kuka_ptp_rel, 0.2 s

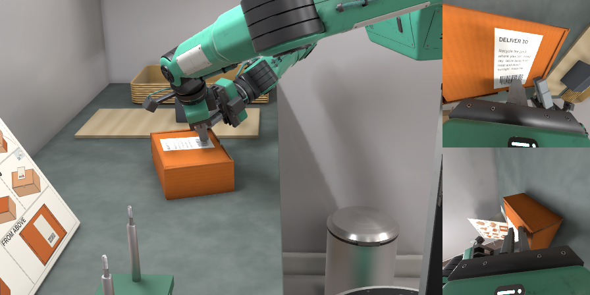R joints 16 47 -56 122 -14 -40 151, 525 -137 86, 82 40 -41, -38 -17 -91, 9. L joints 82 15 -108 87 -74 52 -117, 524 -75 85, -22 -40 -89, 5 -91 40, 0. Torso joints 727. Base. Camera 678 1111 518, -15 -92 -36, -98 17 -3

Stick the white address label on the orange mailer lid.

R: GRIP(10.2)
L: PTP_REL {A1 0.05, A2 0.23, A3 -0.28, A4 1.24, A5 -0.72, A6 -0.53, A7 1.14}
